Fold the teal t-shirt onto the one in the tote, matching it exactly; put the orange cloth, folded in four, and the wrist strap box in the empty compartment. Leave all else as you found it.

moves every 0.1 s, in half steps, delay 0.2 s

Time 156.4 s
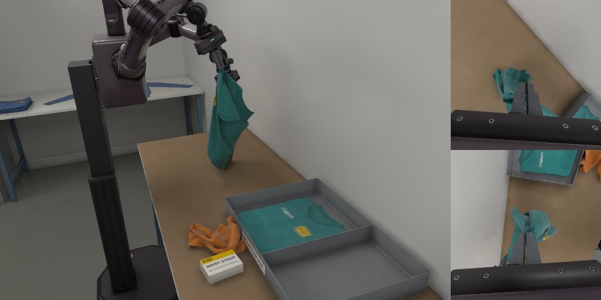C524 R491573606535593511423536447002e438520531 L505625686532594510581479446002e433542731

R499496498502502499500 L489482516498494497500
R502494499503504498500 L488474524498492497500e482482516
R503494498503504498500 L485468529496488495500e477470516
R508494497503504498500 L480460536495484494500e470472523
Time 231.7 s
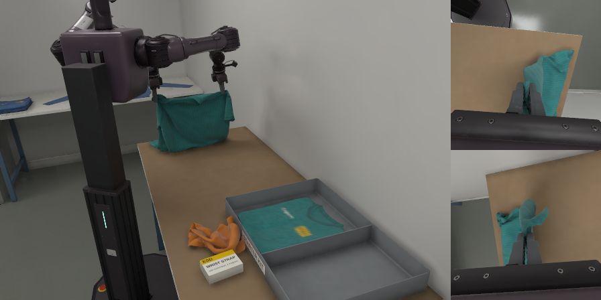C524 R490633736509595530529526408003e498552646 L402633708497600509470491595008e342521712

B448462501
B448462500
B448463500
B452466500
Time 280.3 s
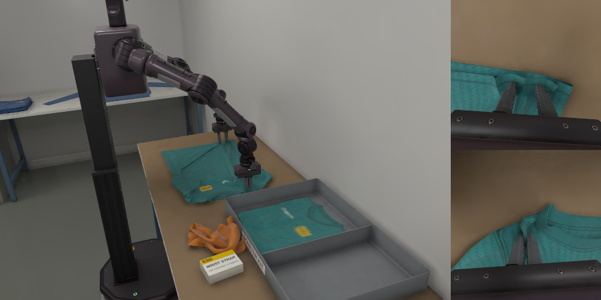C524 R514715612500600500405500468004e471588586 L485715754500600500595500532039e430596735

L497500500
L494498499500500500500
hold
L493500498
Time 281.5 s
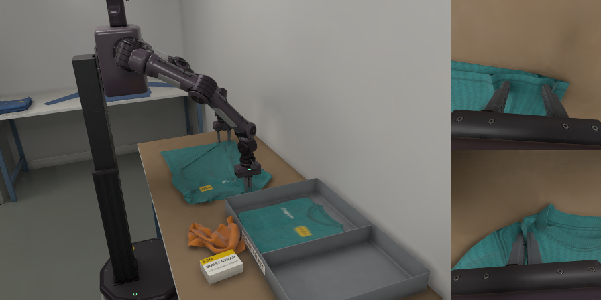C524 R514715612499600499405499469004e471588586 L487712755500600500595500532053e430594736

L478466497
L469470493
L465474491
L467480493e483476531
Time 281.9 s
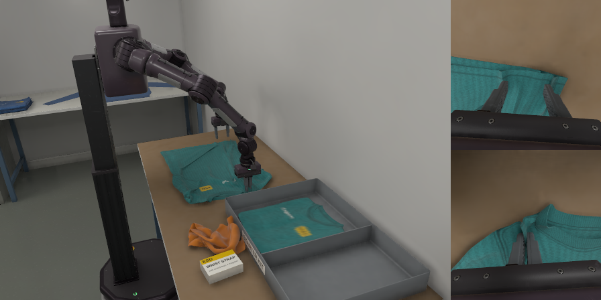C524 R514715612499600499405499469004e471588586 L484704755500600500595500532059e427586749

L472486494
L478492494
L488496497
hold
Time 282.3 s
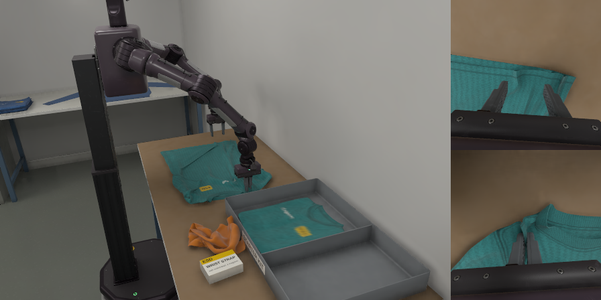C524 R514715612500600499405499469004e471588586 L477700753500600500595500532059e422580758

hold
L500506500
L502512503
L506518505
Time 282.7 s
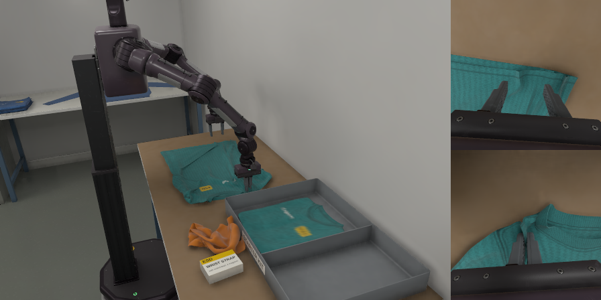C524 R514715612499600499405499469004e471588586 L477700753500600500595500532059e421580759

L511524507
L513532510
L513536510500500500497
L512532509
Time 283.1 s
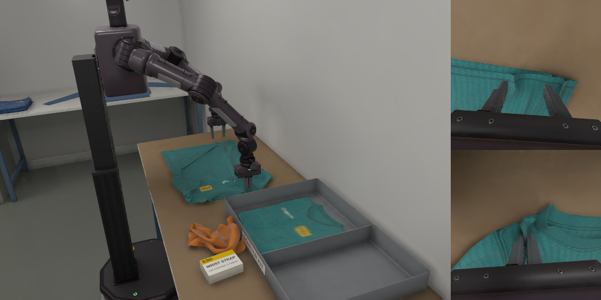C524 R514715612499600499405499469004e471588586 L479706755500600500595500532059e423584755

L510526510
L508518507
L504512502
hold
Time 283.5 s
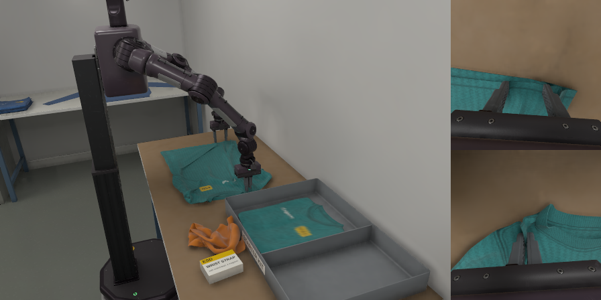C524 R514715612499600499405499469004e471588586 L482713757500600500595500532056e427591745

hold
hold
hold
hold
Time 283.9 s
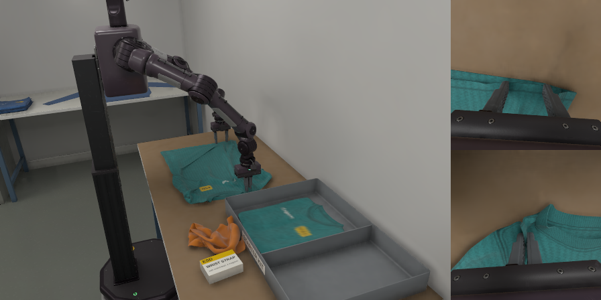C524 R514715612499600499405499469004e471588586 L483714757500600500595500532056e428594741

hold
L494496499
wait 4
L494500499
L494504499
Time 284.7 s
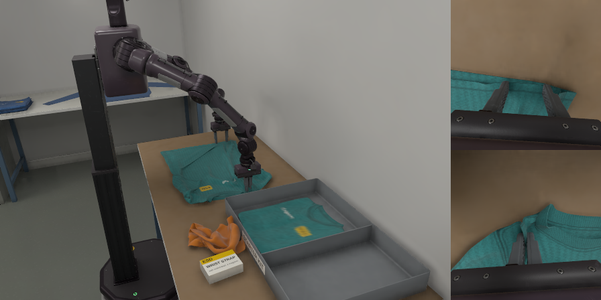C524 R514715612499600499405499469004e471588586 L483714757500600500595500532056e428594741

hold
L493502498
hold
hold
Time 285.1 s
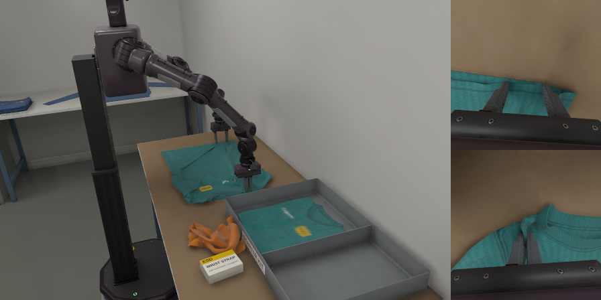C524 R514715612500600500405500468004e471588586 L483714757500600500595500532056e428595740

hold
L493504498
hold
L493502498
hold
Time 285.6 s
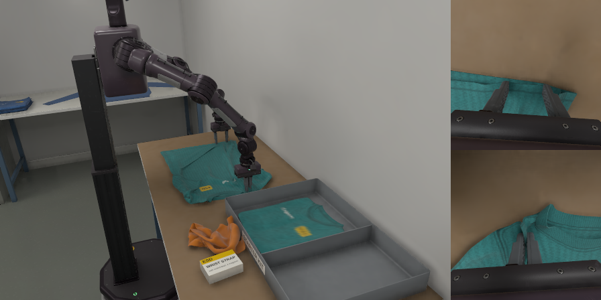C524 R514715612500600500405500468004e471588586 L483715757500600500595500532055e428595740

L493502498498500501490
L493502498498500501490
L493502498500500500490
hold
L490504497498500501503
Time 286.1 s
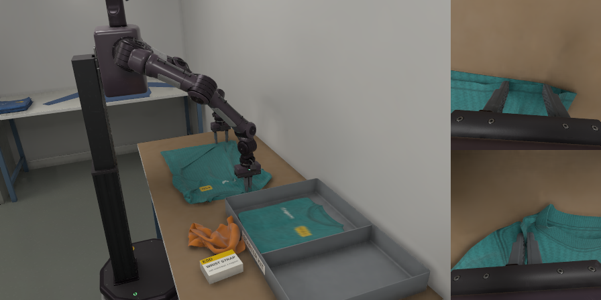C524 R514715612500600500405499469004e471588586 L483714757500600500595500532049e428595739

hold
L490502497501502502491
L492502496501502502490
L492504496498500501490
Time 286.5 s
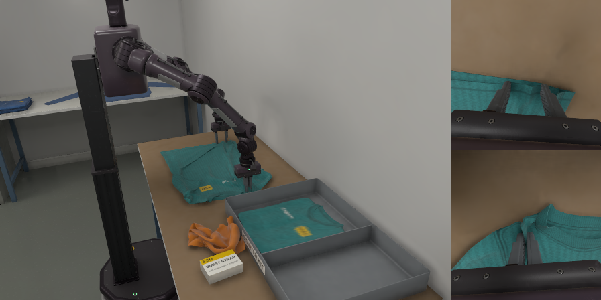C524 R514715612500600500405500468004e471588586 L483715757501600500595500532049e428595739

hold
hold
L488504497500500503503
L488504497500500503495
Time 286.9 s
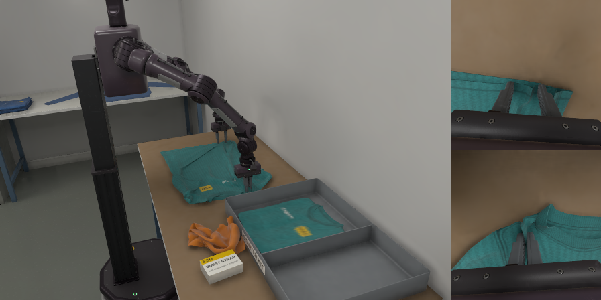C524 R514715612500600500405499468004e471588586 L484715758501600500595499532039e428595739

hold
hold
L490502497
hold
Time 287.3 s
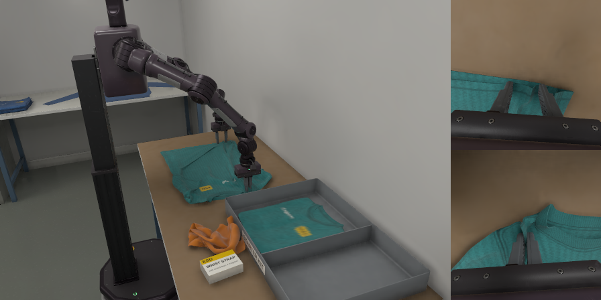C524 R514715612500600500405500468004e471588586 L483715758500600500595500532041e428596738

L486504495
L486504495500500500490
L486504495498500501490
L488504497498500501503
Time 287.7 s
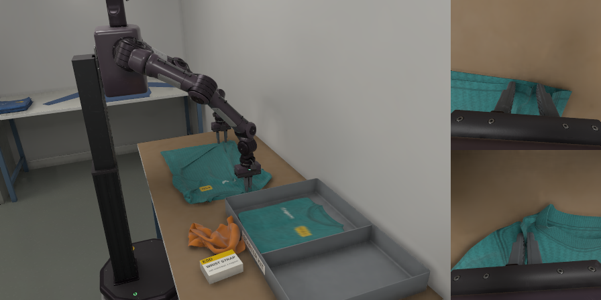C524 R514715612499600500405499468004e471588586 L484715758501600500595499532028e428596738

hold
L486504495500500503495
hold
hold
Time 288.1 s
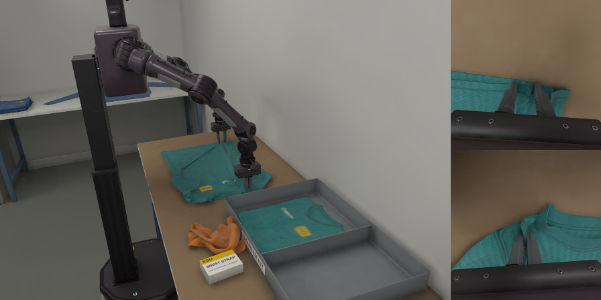C524 R514715612500600500405499469004e471588586 L483715758501600500595499532028e428595739

L488502497
hold
L488504497
L489504496498502501490
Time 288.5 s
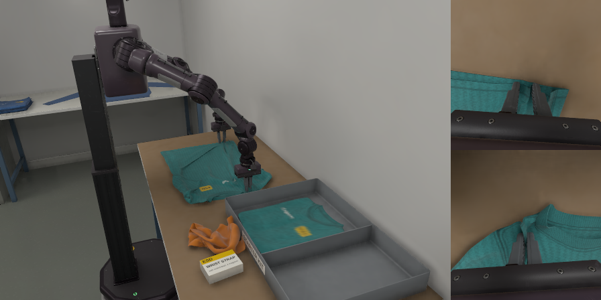C524 R514715612499600499405499468004e471588586 L483715758500600500595500532020e428595739

L488504497498502501490
L486504495500500503503
hold
L486502495500500500497
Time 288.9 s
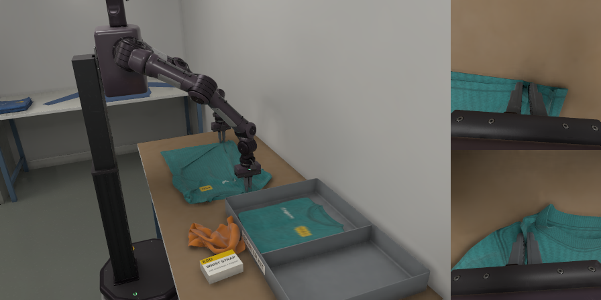C524 R514715612499600500405499469004e471588586 L484715758501600499595500531011e428596739

hold
hold
L490502497500500503500
hold
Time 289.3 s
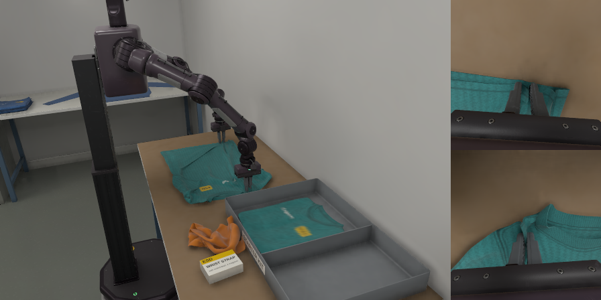C524 R514715612500600499405499469004e471588586 L483715758501600500595499532014e428595740

L489504496
L489504496498500501495
hold
L486502495
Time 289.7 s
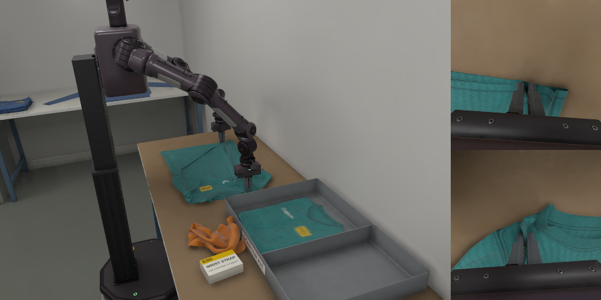C524 R514715612499600500405499468004e471588586 L484714758500600500595500532003e428596738

hold
hold
hold
hold
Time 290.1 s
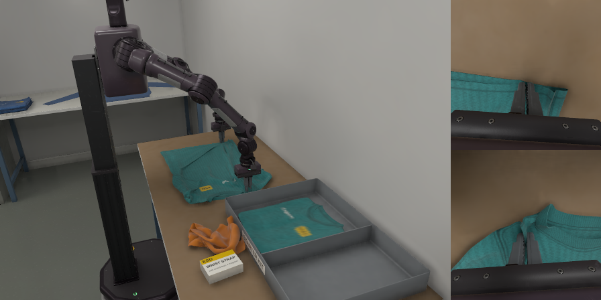C524 R514715612499600499405499468004e471588586 L484714758500600499595500532003e428596739

hold
hold
hold
L493498498500500500516
L490500497
L488502494
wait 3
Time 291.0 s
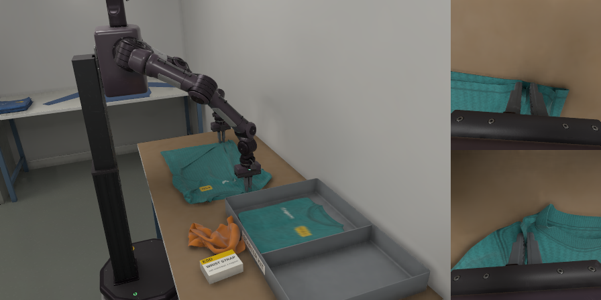C524 R514715612500600499405499468004e471588586 L483714758500600500595500532018e428595740

hold
L493500498
L493500498500500500516
hold
hold
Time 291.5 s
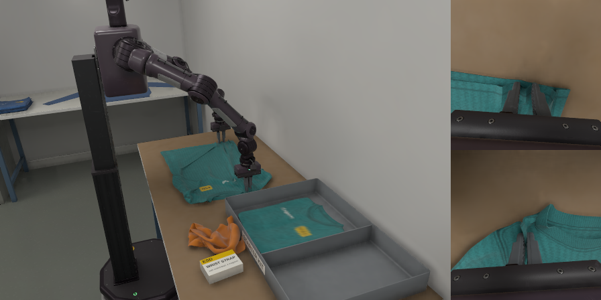C524 R514715612500600499405499469004e471588586 L483714758500600500595500532019e428595740

hold
hold
hold
hold
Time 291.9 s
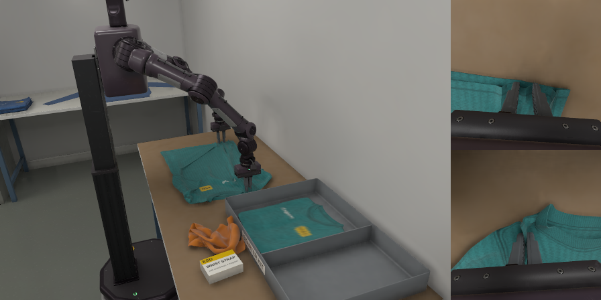C524 R514715612500600499405499469004e471588586 L483714757500600500595500532028e427595741

hold
L496500498500500500514
hold
hold
hold
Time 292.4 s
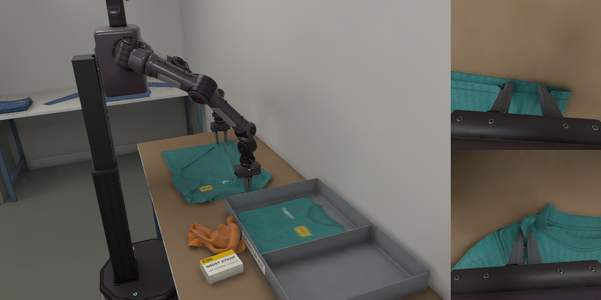C524 R514715612500600499405499469004e471588586 L483715758500600500595500532048e428595740

L495500496500500500507
hold
hold
hold
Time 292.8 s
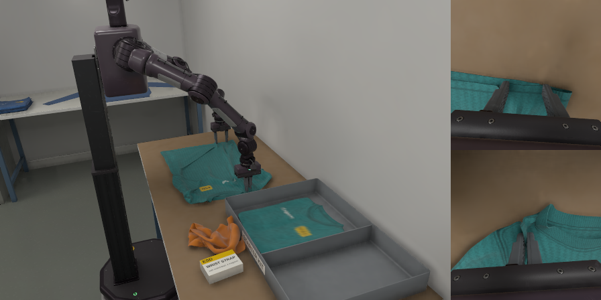C524 R514715612500600499405499469004e471588586 L483715757500600500595500532054e428595740

L493498498
L495494496
L495494496
hold
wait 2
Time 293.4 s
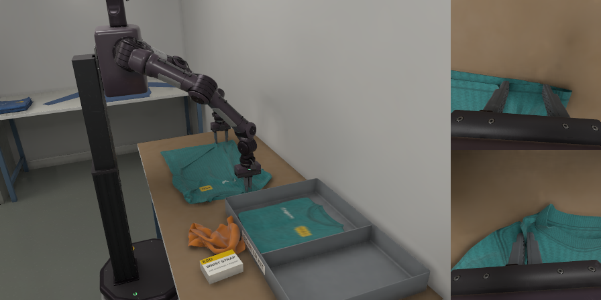C524 R514715612499600499405499469004e471588586 L483714757500600500595500532055e427594741

L494488499500496500497
L494478499500490500500
L496468501501484502500
L496464498500478503500
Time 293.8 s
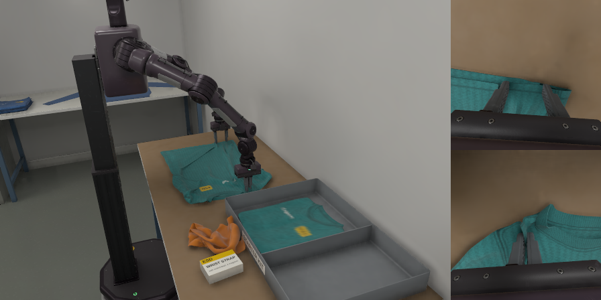C524 R514715612499600499405499468004e471588586 L483713757500600500594500534055e427593743

L496470498498472501500
L494480499500468500500
L496488498500466500500
L496490498498466501500
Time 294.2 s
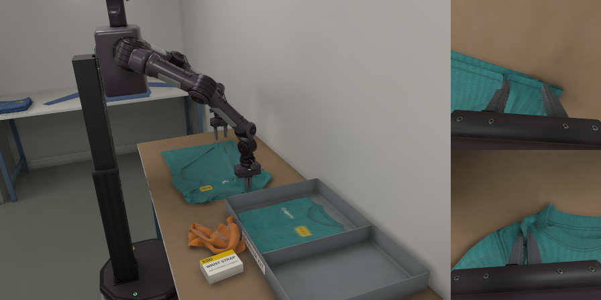C524 R514715612499600499405499469004e471588586 L482707757500600500586501551052e425589749

L496492498498468501500
L496492498498468501500
L496494498498466501500
L494494499498466501500
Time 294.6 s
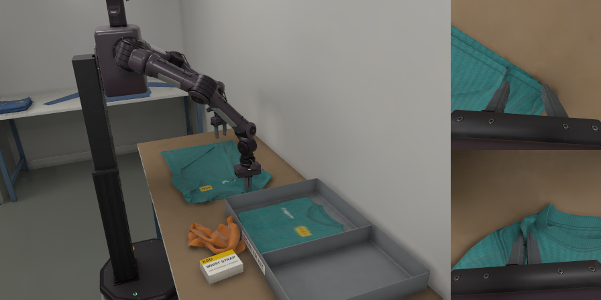C524 R514715612499600499405499469004e471588586 L482705757499600499570501571052e424589751

L496494498497466500500
L498492497499468498500
L496494498500468500500
L495496496498466501500
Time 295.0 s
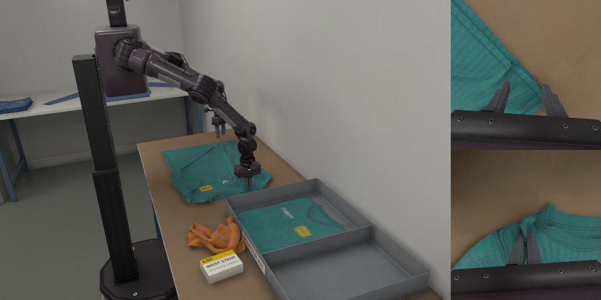C524 R514715612499600499405499469004e471588586 L482704757500600497549503587052e423590752

L495496496498466501500
L496494498498468501500
L496494498498468501500
L496496498498466501500
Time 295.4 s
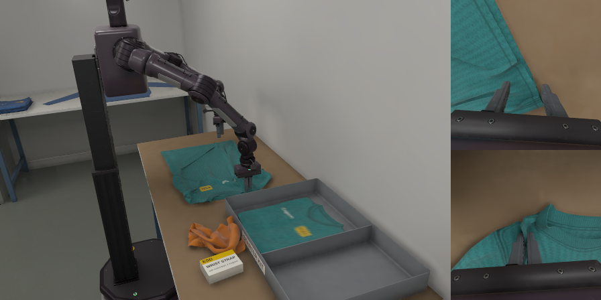C524 R514715612499600499405499469004e471588586 L482703757500600496525504597052e421591753

L496498495497466500500
L496496495500468500500
L496496495500468500500
L496498495498468501500
